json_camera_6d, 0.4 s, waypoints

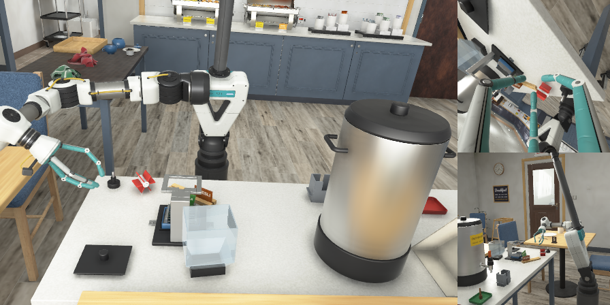R -408 88 1127, 72 58 38, -27 -27 92, 40, tips 0 -26 200, 23 13 200, -23 13 200. Base. Camera 700, 8 -89 -45
{"arm": {"position": [-0.408, 0.088, 1.127], "rotation": [-0.638, 0.769, 0.035, -0.273, -0.268, 0.924], "gripper": 0.040, "thumb": [0.000, -0.026, 0.200], "index": [0.023, 0.013, 0.200], "middle": [-0.023, 0.013, 0.200]}, "base": [0.000, 0.000, 0.000]}

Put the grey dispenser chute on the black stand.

{"arm": {"position": [-0.276, 0.073, 1.155], "rotation": [-0.424, 0.786, -0.450, -0.562, 0.161, 0.811], "gripper": 0.040, "thumb": [0.000, -0.026, 0.200], "index": [0.023, 0.013, 0.200], "middle": [-0.022, 0.013, 0.200]}, "base": [0.000, 0.000, 0.000]}
